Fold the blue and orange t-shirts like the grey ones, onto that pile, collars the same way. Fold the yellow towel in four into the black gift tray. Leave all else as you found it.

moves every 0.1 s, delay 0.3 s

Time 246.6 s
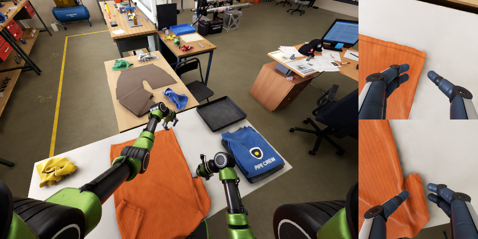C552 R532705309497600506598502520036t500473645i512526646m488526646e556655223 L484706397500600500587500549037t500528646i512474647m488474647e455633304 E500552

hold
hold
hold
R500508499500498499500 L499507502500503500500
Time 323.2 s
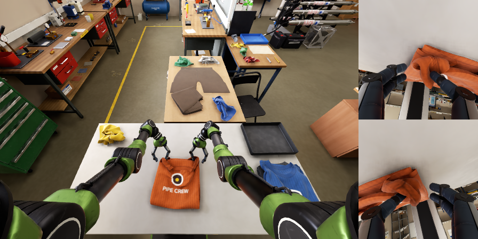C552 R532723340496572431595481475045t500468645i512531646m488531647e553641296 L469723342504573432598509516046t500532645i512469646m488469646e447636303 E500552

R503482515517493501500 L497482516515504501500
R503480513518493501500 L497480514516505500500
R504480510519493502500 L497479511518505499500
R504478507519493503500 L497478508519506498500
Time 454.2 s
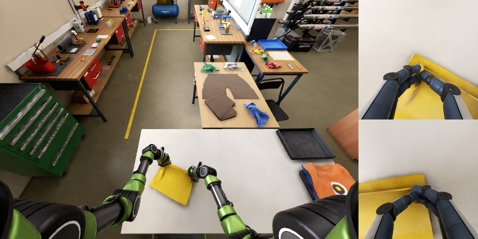C552 R524752319500600500588500452000t500494642i512497643m488502645e557658235 L473753343501600500600499500000t500509644i512497647m488497646e447655268 E500552

L501500502
hold
hold
hold
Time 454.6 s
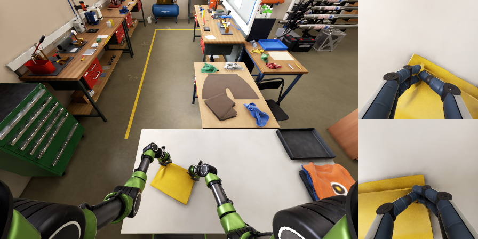C552 R525752321500600500588500452000t500494642i512497643m488502645e556658236 L474753345501600500600499500000t500509644i512497647m488497646e448654270 E500552

hold
L500499500
hold
Rt500521487i500487492m500481489 Lt500473484i500521487m500520488
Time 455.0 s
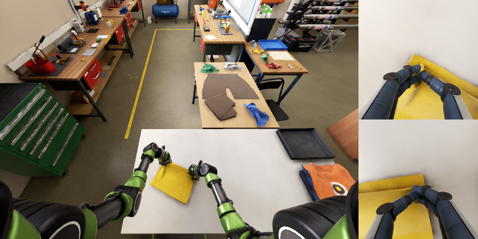C552 R525752321500600500588500452000t500494642i512497643m488502645e556658237 L474753346501600501600499500000t500509644i512497647m488497646e448654271 E500552

Rt500508495i500500498m500495495 Lt500487492i500507494m500506495
Rt500488501i500518502m500514500 Lt500508500i500487499m500487500
R501500499t500478503i500523503m500521501 Lt500519501i500478500m500478501
Rt500476504i500520503m500524502 Lt500521502i500476501m500477501
Rt500486502i500516502m500516501 Li500484501m500485501
Rt500495501m500507501 Lt500505500i500494500m500494500
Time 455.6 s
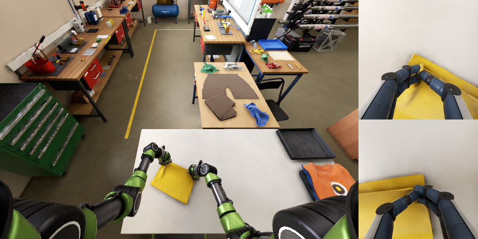C552 R525752321500600500588500452000t500493642i512502643m488505645e556658237 L474753346501600500600499500000t500509643i512495646m488494645e448654271 E500552

Rt500500501m500501500 Lm500499500
Rt500501500 Lt500499500m500501500
hold
R501499499 L499499500
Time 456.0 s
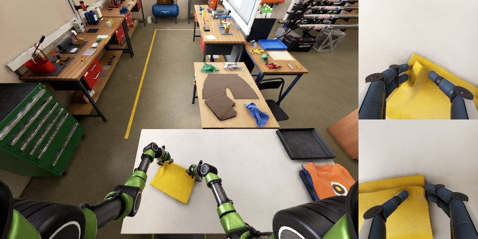C552 R526752321500600500588500452037t500472645i512524647m488527647e556658237 L474753346501600501600499500039t500529645i512473647m488473646e448654271 E500552

hold
R502498499 L499498500
L499498500
R502498499 L498498501
R502498499 L498498501
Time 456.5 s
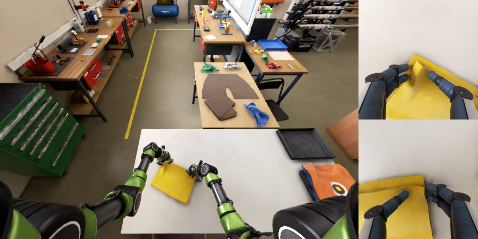C552 R526752321500600500588500452036t500473645i512526647m488527647e556658236 L474753346501600500600499500038t500528645i512473646m488474646e448654271 E500552

R503496499 L498496501
R504492499 L498491502
R504486499 L497485502
R504478499 L497478502
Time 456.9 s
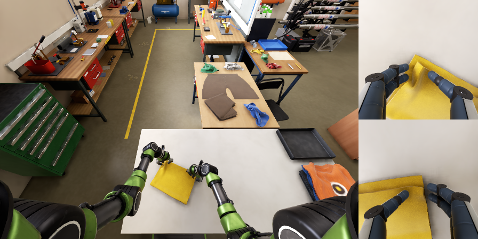C552 R527752321500600500588500452036t500473645i512526647m488527647e556658236 L473752346501600500600499500038t500528645i512473646m488474646e447654271 E500552

R504471497 L496471500
R502464493 L494464497
R499457489 L492457492
R496450483 L490450486
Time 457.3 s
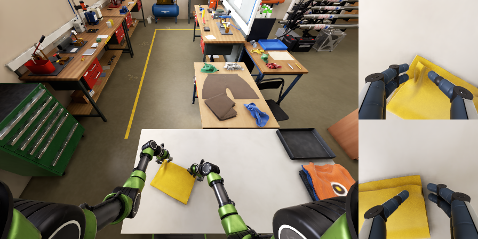C552 R528747321500600500588500452036t500473645i512526647m488527647e556658234 L472747347501600501600499500038t500528645i512473646m488474646e447654269 E500552

R495451482 L491451483
R496466486 L493466487
R498483492
hold
